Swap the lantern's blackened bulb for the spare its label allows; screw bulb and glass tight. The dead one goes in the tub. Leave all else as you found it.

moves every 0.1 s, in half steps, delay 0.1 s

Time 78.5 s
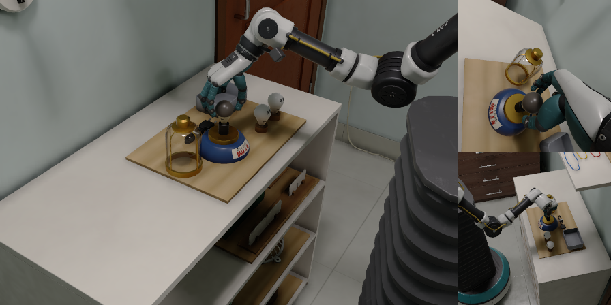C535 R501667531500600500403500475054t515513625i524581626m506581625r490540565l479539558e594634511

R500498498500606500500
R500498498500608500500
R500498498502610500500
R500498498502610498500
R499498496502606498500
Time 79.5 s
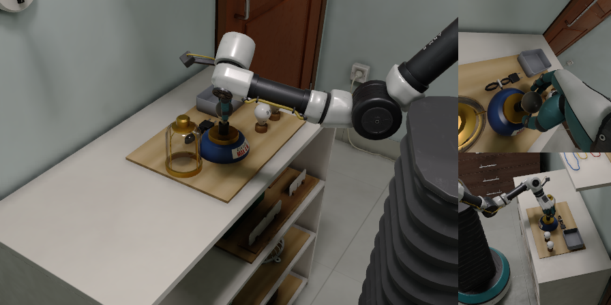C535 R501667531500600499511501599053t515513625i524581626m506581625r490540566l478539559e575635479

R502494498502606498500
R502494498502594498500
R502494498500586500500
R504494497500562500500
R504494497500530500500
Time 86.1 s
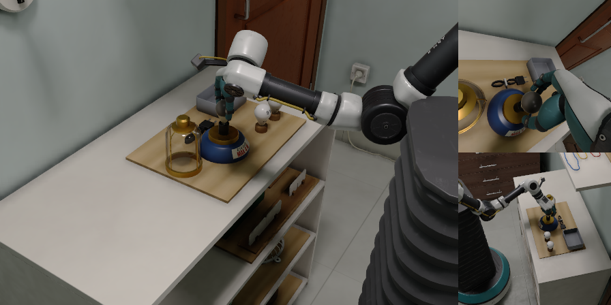C535 R501667531499600500488500599053t515513625i524581626m506581625r490540566l478539559e581638479

R499496496500606498500
R502496498502604498500
R502494498502602498500
R502494498500592500500
R504492497500558500500
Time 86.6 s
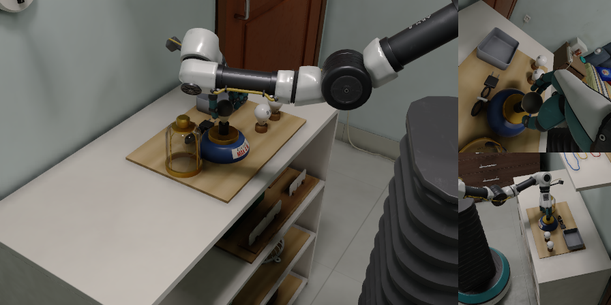C535 R501667531500600500572500569053t515513625i524581626m506581625r490540566l478539559e559620482

hold
R504496497
hold
Rt500505500i500495500m500495500
hold
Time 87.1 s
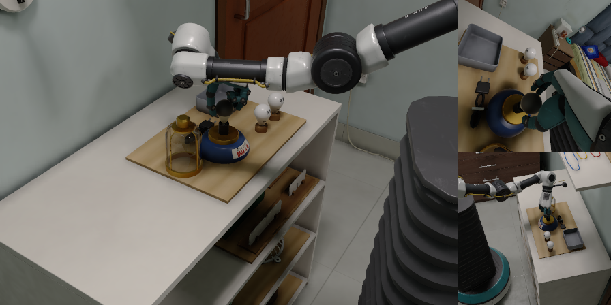C535 R501666531500600500583500556053t515513625i524581626m506581625r490540566l478539559e554612485

Ri500495500m500495500
Rt500504500i500495500m500495500
Rt499500500i500495500m500495500
R502496498t500499500i500495500m500495500
R502496498500494502500i500499500m500495500
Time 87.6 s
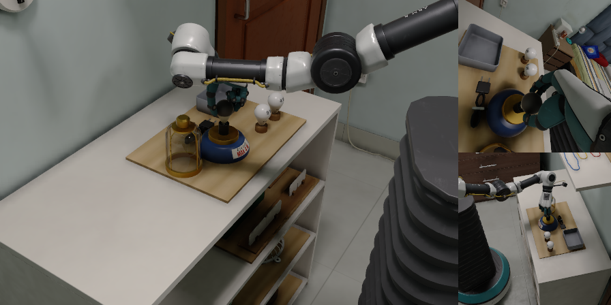C535 R501667531500600500583500556042t515516625i524573626m506573626r490540566l478539559e553612485

R500496498500462502500t501507499i500497499m500498499
R499498496500426500500t501514498i499494499m500495498r500500498l501501498
R501498496500402500500t501519496i499491498m500492497r500500497
R501496496500392500500t501517497l501501497
R504496497502388500500t501517497i499489498m500490497r500500497
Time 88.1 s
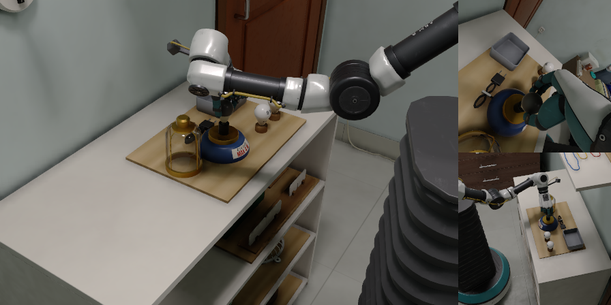C535 R501667531500600499533501594039t515519624i524573625m506573625r490540563l479540557e568629480

R504496497502386502500r500500497l500500498
R502496498500386502500l500500498
R502496498500384500500t500516497r500500497l500500498
R502496498500386500500
R501496496500384502500r500501497l500501498
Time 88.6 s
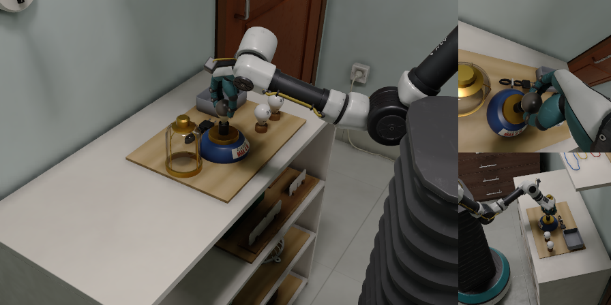C535 R501666531501600500443500582038t516519624i524573626m506572625r490540560l479540554e585640481

R503496495500386502500
R503496495498388500500
R503496495498388498500r500501498l500501498
R504494497498386500500
R504494497498386500500
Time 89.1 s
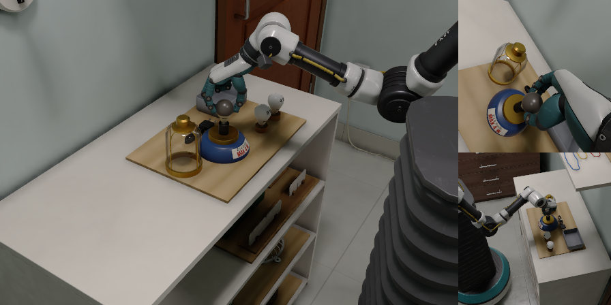C535 R501666531500600501401500485038t514520624i524573626m506573625r490541556l478542551e596637507

R504496497498388498500r499502499
R504494497498392498500
R504494497498394498500
R504494499498400500500
R504494499498412500500
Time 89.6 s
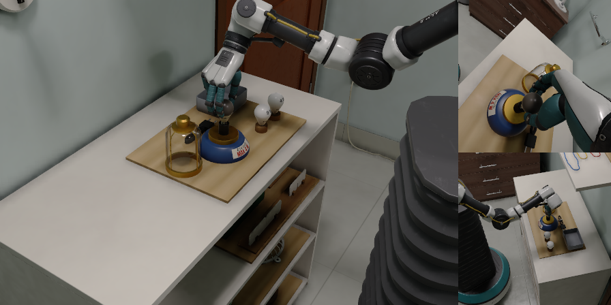C535 R501666531500600501449501414038t514519624i524572626m506573625r490543556l478542551e582625515

R504494499500424500500
R504494497500434500500
R504494497500454500500t503517497
hold
hold
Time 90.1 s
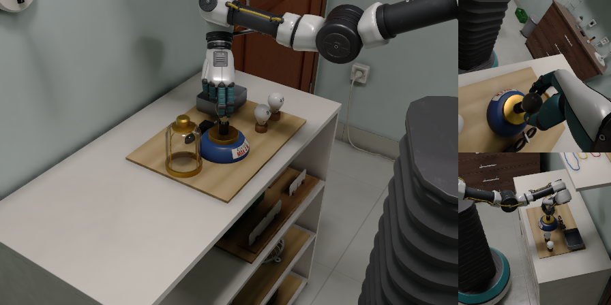C535 R501666531500600499503499400038t514519624i524572626m506572625r490543556l478542551e561609511

hold
Rt502510499i499494499m500494499
Rt500502500i500499500m500499500
Rt500498500i500502500m500502500
R504496497500506500500t500496500i500504500m500504500
R502498500500528500500t500493500i500509500m500508500r500499501l500499501
R502498498500552500500t501494500m500508500r500499502l500500503
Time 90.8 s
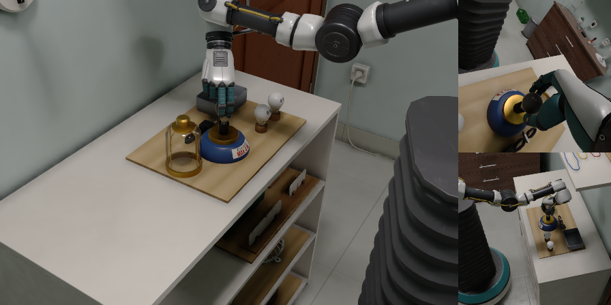C535 R501666531500600500502500400043t514517625i524574626m506575626r490543556l478542551e561609511

R504496497500564500500t501497500i500505500m500505500r500498506l500499504
R503496495500576500500t501500500m500501500r500499504l501497504
R504496497500592500500i499499500r500497504l501498505
R503496495500602500500r500498503l500500503
R501496496500606502500r500499503l500501503
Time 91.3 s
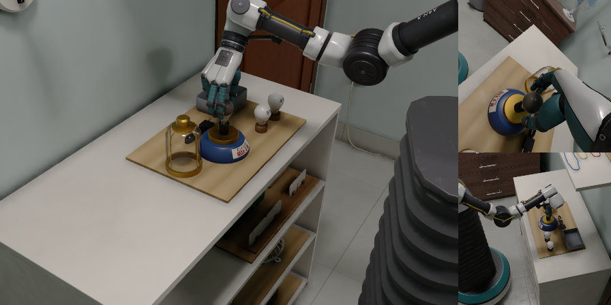C535 R501666532501600500443501418055t515512625i524582626m506581626r490540561l478539556e581625515

R499496496500608502500l501500502
R499496496498612502500r500500502l501500501
R499496496500612500500r500500502l501499501
R501498496500610500500r500501501
R500498498500610500500r500501501
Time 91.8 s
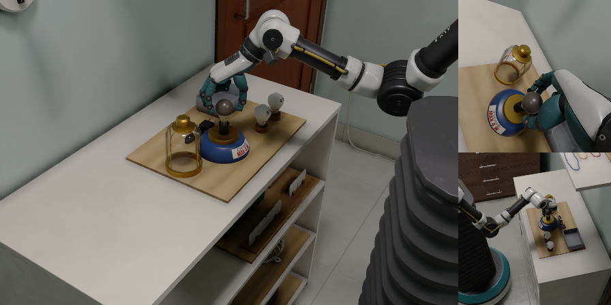C535 R501666531500600499401500511054t515512625i523581626m506581626r490539565l479539559e596640499

R500500498502610498500
R500498498502610498500
R499498496502612498500
R499498496502610498500
R499498496502610498500
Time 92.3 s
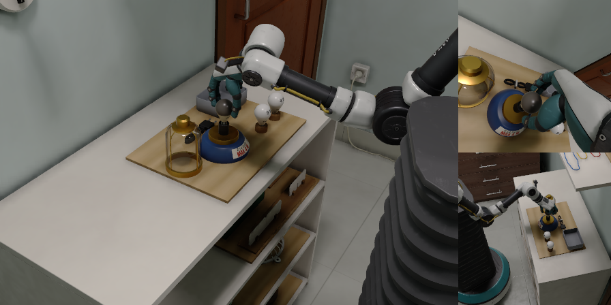C535 R501666531499600499447500585054t515512625i523581626m506581626r490540566l479539560e587640482

R502496498500610498500
R500496498500610498500
R499496496499610496500
R501494496500610498500
R504492497502584498500
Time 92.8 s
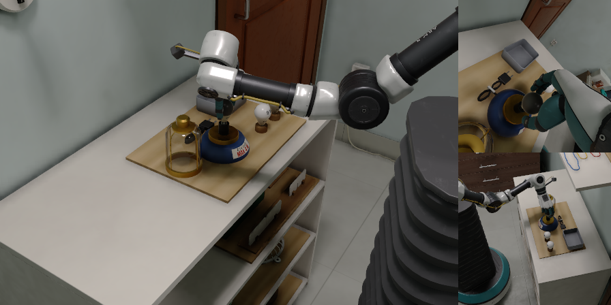C535 R501667531499600499542501591054t515512625i523581626m506581626r490540566l479539560e566627480

R504494499502540498500
R504496497500510500500
hold
Rt500501500i500499500m500498500
Rt500505500i500495500m500494500
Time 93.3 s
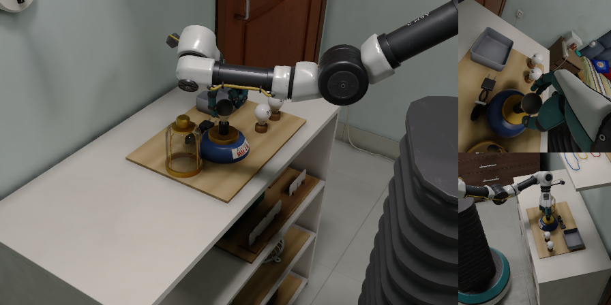C535 R501666531500600500573500569054t515512625i523581626m506581626r490540566l479539560e557618483

hold
Rt500505500i500495500m500494500
R501496496t500504500i500493500m500494500
R501494496500498500500t500504500m500494500
Rt500499500i500496500m500499500
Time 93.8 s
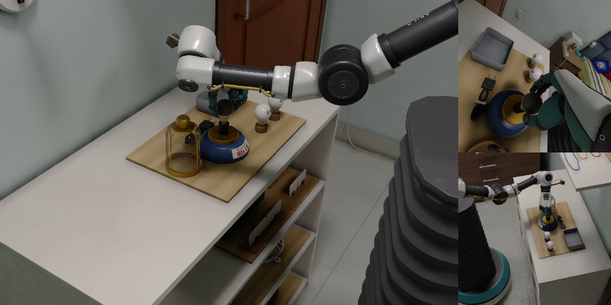C535 R501666531500600500572500569042t515517625i523575626m506574626r490540566l479539560e557618483

R501496496498472500500t500506499i500496499m500497499l500500499
R501496496498430502500t501514497i499493498m500494497r500500497l500500497
R501496496500400502500t501519496i499491497m500491496l501500497
R503496495502388502500t501517497i499490498r500500497
R502494498502386500500t501517497i499488498m500489497r500500497l501501497
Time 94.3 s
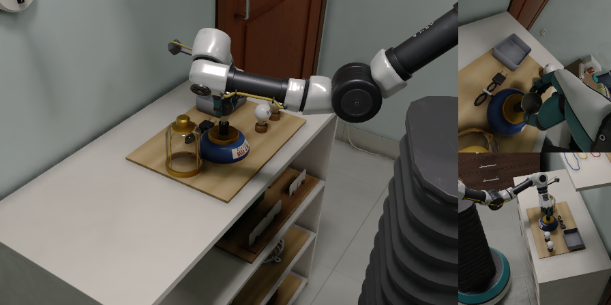C535 R501666531500600499538501593039t516520624i524574626m506573625r490540564l479539557e567628480

R502494498502388500500
R502494498500388502500t500516497r500500497
R501494496500386502500r500501497l500500498
R501494496500386502500
R501494496500388502500r500501497l500500498
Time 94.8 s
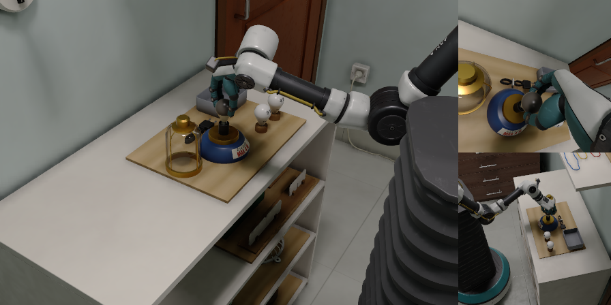C535 R501666531501600499442501581038t515520624i524573626m507573626r490540560l479540554e587640483

R503494495500388502500
R503494493500388502500
R503494493498388500500t503516497r500501499l500501499
R503494495498388500500
R503494495498388500500
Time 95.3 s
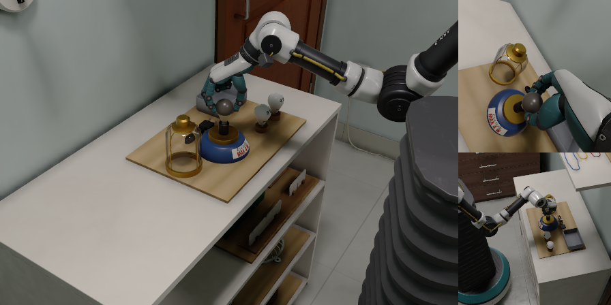C535 R501666531501600501400501494038t513520624i524573626m507573626r490541557l479540552e596638505

R503494495498386500500t505517497r499501499l500501499
R503492495498390500500
R504490497498392502500
R502490498498416502500
R502490498498458500500
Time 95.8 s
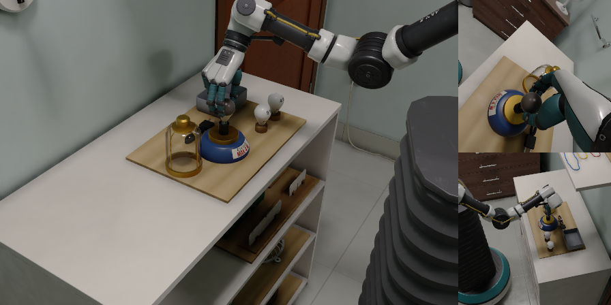C535 R501665531500600500451500413038t517519625i524572626m507571625r490542556l478542551e578623515

Rt500518496m499492498r500501500
hold
hold
hold
R502478498
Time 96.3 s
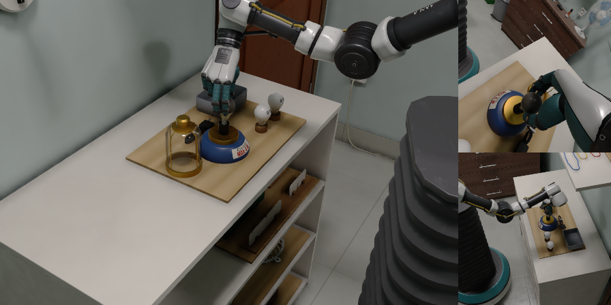C535 R501665531500600499468499405038t516519625i524572626m506571625r490543556l478542551e573619514

R500460500502504502500
R502454520503522508500
R503464540506544513500
R505482560509562517500
R502498569513572518500
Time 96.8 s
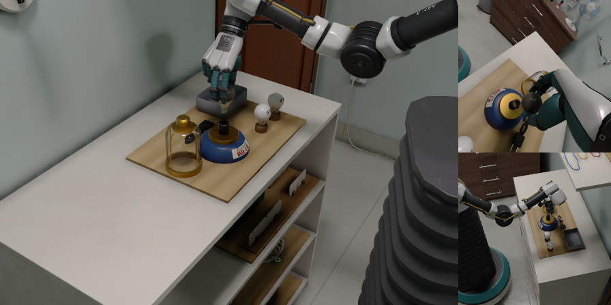C535 R501657536495600503454500411038t516519625i524572626m506571625r490543556l478542551e579621519

R501508573517576517500
R499510571519576517500
R497510572523574514500
R495510574524576510500
R495512572526576507500
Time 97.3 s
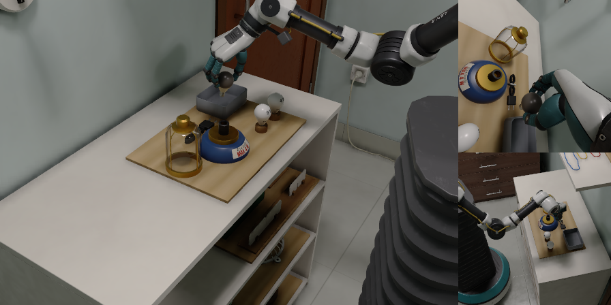C535 R501659556490597523409500459038t516519625i524572626m506571625r490543556l478542551e596628522

R495512572527576503500
R494510566524568500500
R492508558522560498500
R494506546518548497500
R498504531513534496500
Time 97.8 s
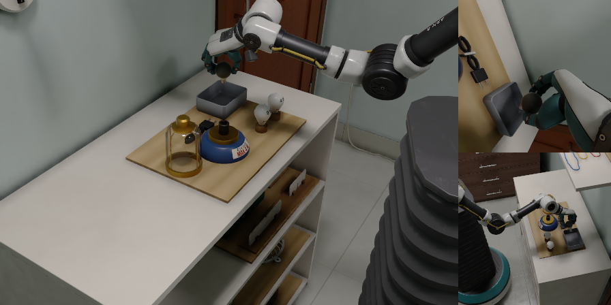C535 R500662575509590543402500521038t516519625i524572626m506571625r490543556l478542551e588631512

R499500514508518497500
hold
hold
R504496497502500500500
hold
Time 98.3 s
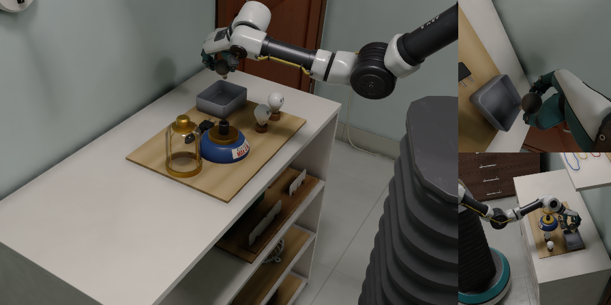C535 R500663580518587546407500536038t516519625i524572626m506571625r490543556l478542551e582629510

hold
R499514496
R498532498t500519496m501492498
R500552498
R500562498
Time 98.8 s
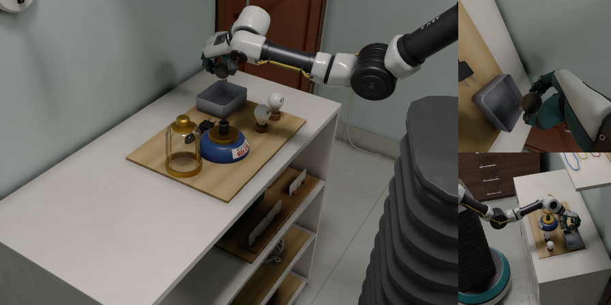C535 R499668580518587547407500536038t515519625i524572626m506571626r490543556l478542551e581629509

R501562496
R502550498
R502532498
R502520498
hold
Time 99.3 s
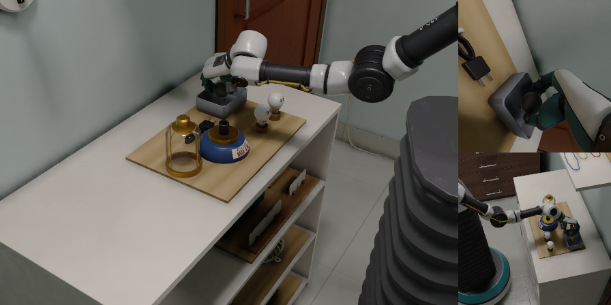C535 R499681580518587547407500536038t515519624i524572626m507572626r490543556l478542551e580629507

hold
R502496498t502518496
hold
Rt502514497i498492498m500493498
Rt500505499i499497499m500498499
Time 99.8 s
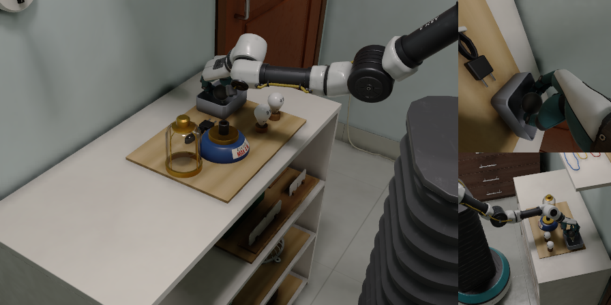C535 R499682580518587547407500536038t515519624i524572626m507572626r490543556l478542551e579629507

Rt500499500i500501500m500501500
Rt500497500i501503500m500504500
Rt500496500i500505500m500505500
Rt500491500i500512500m500512500r500498504l500498504
Rt500494500i500509500m500509500r500499503l500499503
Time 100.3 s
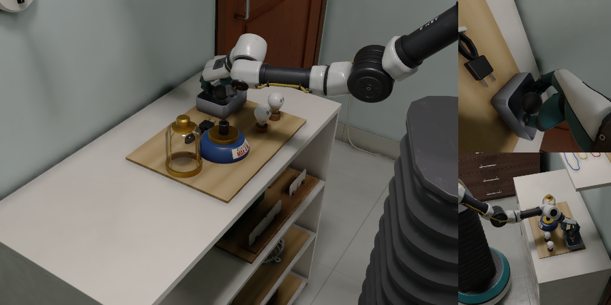C535 R499682580518587547407500536045t515516624i524575626m507575626r490543556l478542551e579629507

Rt500497500i500505500m499505500r500498507l501498506
hold
Rr500500504l500500503
Rr500500502l500500502
Rr500500502l500500502
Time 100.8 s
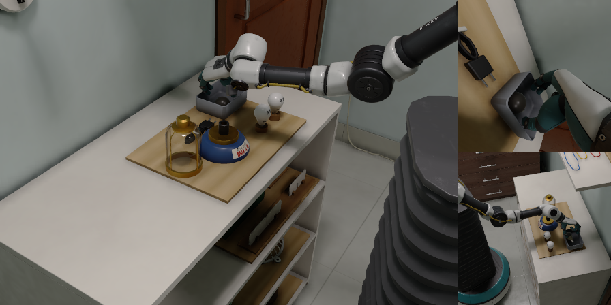C535 R499682580518587547407500536058t515510624i524583626m506583626r490541563l478539557e579629507

hold
Rr500500502
hold
hold
R501474494t500497500i500503500m500503500
R502452491498500500500
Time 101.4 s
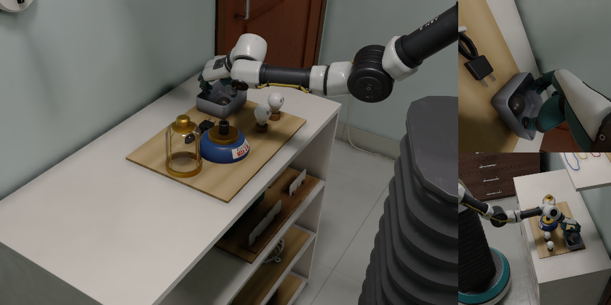C535 R499682580518587547407500536058t515510624i524583626m506583626r490541566l478539559e579629507

R514436489491490504500
R530432484483478505500
R556446484475468507500
R582472483470464505500
R596490482468462504500
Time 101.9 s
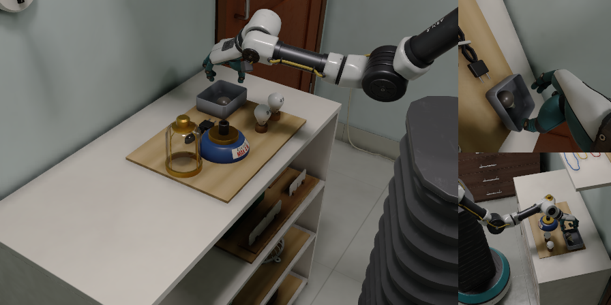C535 R504669577509592539403500524063t515508624i524586626m506586626r490541566l478539559e592632514

R596494480466460502500
R592494481466462502500
R586498482469464500500
R578502484471468497500
R559508489475474496500
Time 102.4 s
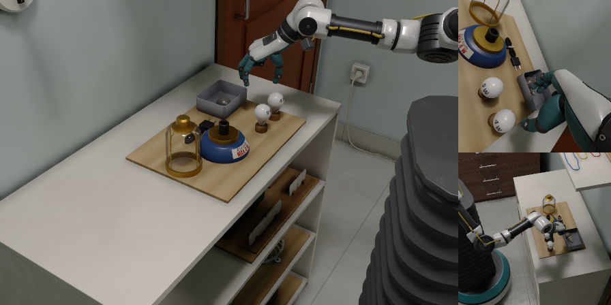C535 R530669571498599511401500486064t515508624i524586626m506586626r490541566l478539559e629613540

R535514493481482497500
R518514497489490498500
hold
R502498500500498498500
hold
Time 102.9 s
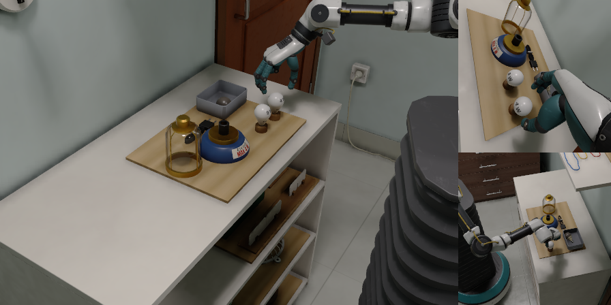C535 R537672570499600500403499475064t515508624i524586626m506586626r490541566l478539559e630609543

hold
R499510496t500503500i500499500m500497500
R497526496t500506500i500496500m500495500
R497536496
R499536496t500505500i500496500m500495500
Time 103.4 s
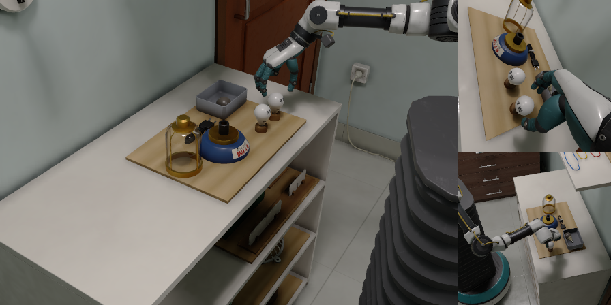C535 R537675569500600500403500475060t515510624i524585626m506584626r490541566l478539559e629612541

R501530496t500504500i500495500m500494500
R499520496t500504500m500494500
R500508498t500504500i500495500m500494500
Rt500504500i500495500m500494500
Rt500504500i500494500m500494500
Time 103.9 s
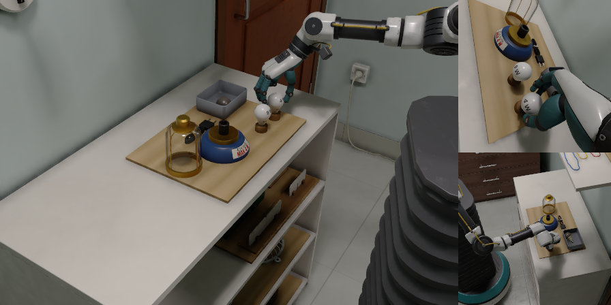C535 R537682569500600500403500475044t515517624i524577626m506574626r490541566l478539559e627617538

Rt500499500i500494500m500499500
Ri500494500
Rt500501500i500498500m500498499
R500494498t501509499i499498499m500495498r500500499
R500476498t501515498i499496499m500493498r500500497l501500497
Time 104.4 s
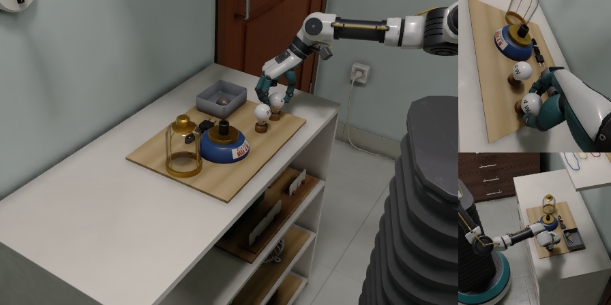C535 R537682569500600500403500475042t515515625i524571626m506572626r490541566l478539559e627617538

R500454498500496500500t501513498
R500428498500480500500i499495499r500500497
R497412494500462500500i499494499r500500497l501501498
R482406479500450500500t500512498m500493498l501501498
R466416461500444500500t500514498i499493499m500492498r500500497l500501498
